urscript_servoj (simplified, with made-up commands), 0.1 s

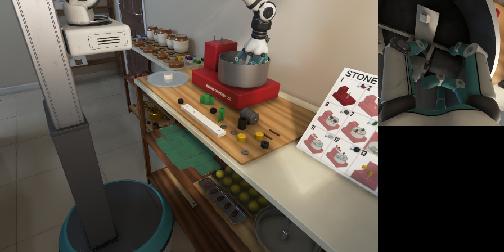R joints 19 57 74 7 51 101, 672 -189 992, 0 10 -99, -58 -81 -9, 62, tips 0 -55 147, 39 -12 147, -12 -17 93, -24 33 147, -52 -17 147. Torso joints 854. Base. Camera -114 -933 1347, 45 72 -53, 85 -52 0
servoj([0.3391, 0.9951, 1.2960, 0.1282, 0.8882, 1.7622])
rq_move(155)
set_thumb([0.000, -0.055, 0.147])
set_index([0.039, -0.012, 0.147])
set_middle([-0.012, -0.017, 0.093])
set_ring([-0.024, 0.033, 0.147])
set_little([-0.052, -0.017, 0.147])
set_torso([0.854])
set_base([0.000, 0.000, 0.0000])

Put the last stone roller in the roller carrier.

servoj([0.3393, 0.9498, 1.3115, 0.1254, 0.9176, 1.7666])
set_index([0.038, -0.012, 0.147])
set_little([-0.053, -0.017, 0.147])
